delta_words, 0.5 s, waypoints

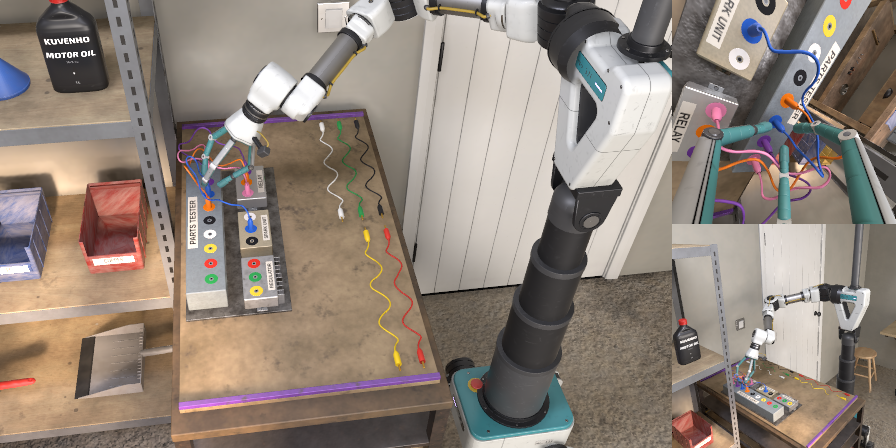R -276 1107 1284, -54 84 -9, -83 -55 -11, 36, tips 0 -28 200, 19 11 200, -19 11 200. Base. Camera 1229, 1 70 72, 100 -2 0

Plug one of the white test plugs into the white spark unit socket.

R right 48 up 125 away 5 tipaway 2 cw 7 tipright 24 close 4t500505499i500500500m499500500
